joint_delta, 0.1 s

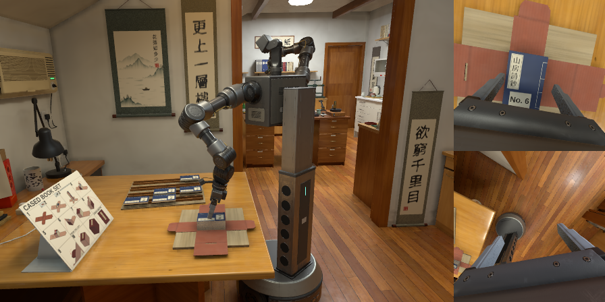R joints -14 139 20 109 -70 43 132, 416 -451 579, 0 0 -100, 0 -100 0, 110. L joints -10 80 -123 101 63 -27 118, -50 608 85, 23 22 -95, 70 -72 0, 97. Torso joints 858. Base. Camera -1046 1444 706, 70 -67 -25, -69 -72 -2

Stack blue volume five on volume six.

R500500500500500500500500 L534532514524456532407500 B500500500
